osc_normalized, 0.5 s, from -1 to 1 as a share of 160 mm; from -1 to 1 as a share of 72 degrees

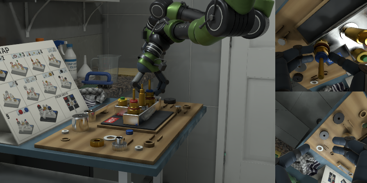R 548 -314 164, 0 0 -100, -75 66 0, 47, tips 0 -33 130, 12 32 130, -12 32 131. L 477 -79 83, 0 -1 -100, 65 76 -1, 30, tips 0 24 129, 12 -23 130, -12 -23 130. Base. Camera 52 1174 379, 34 -92 -21, -94 -35 0

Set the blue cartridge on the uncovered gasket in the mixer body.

[0.001, -0.002, -0.001, 0.000, 0.000, 0.000, 0.25, 0.000, 0.000, 0.000, 0.000, 0.000, 0.000, 0.000, 0.000, 0.000, 0.007, -0.005, 0.000, 0.001, -0.007, 0.304, 0.86, 0.000, -0.043, -0.004, 0.000, 0.033, -0.001, 0.000, 0.036, -0.001, 0.000, 0.000, 0.000]
